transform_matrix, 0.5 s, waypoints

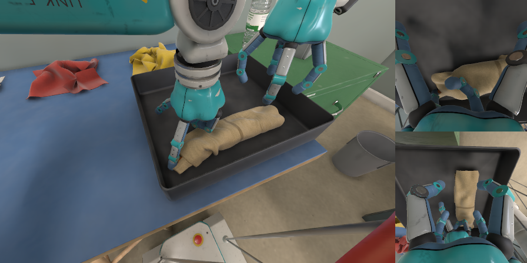R 302 -255 97, 0 0 -100, -69 72 1, 78, tips 0 -46 123, 45 0 123, 0 45 123, -46 0 123. L 313 -114 13, 0 0 -100, 55 -83 0, 126, tips 0 97 106, 98 0 107, 0 -84 118, 17 0 79. Base. Head -26 52. Camera 144 -33 254, 56 -27 -78, -44 -90 0
right matrix: -0.722 -0.692 -0.004 0.302 -0.692 0.721 0.005 -0.255 0.000 0.006 -1.000 0.097; gripper: 0.078; thumb: 0.000 -0.046 0.123; index: 0.045 0.000 0.123; middle: 0.000 0.045 0.123; ring: -0.046 0.000 0.123
left matrix: 0.835 0.550 0.004 0.313 0.550 -0.835 0.000 -0.114 0.004 0.002 -1.000 0.013; gripper: 0.126; thumb: 0.000 0.097 0.106; index: 0.098 0.000 0.107; middle: 0.000 -0.084 0.118; ring: 0.017 0.000 0.079
base: 0.000 0.000 0.000
head: -0.450 0.901

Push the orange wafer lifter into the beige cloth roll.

right matrix: -0.721 -0.692 -0.004 0.302 -0.692 0.721 0.005 -0.255 0.000 0.006 -1.000 0.097; index: 0.046 0.000 0.123; middle: 0.000 0.046 0.123
left matrix: 0.835 0.550 0.005 0.313 0.550 -0.835 0.000 -0.122 0.004 0.003 -1.000 0.012; thumb: 0.000 0.098 0.105; middle: 0.000 -0.085 0.116; ring: 0.017 0.000 0.080
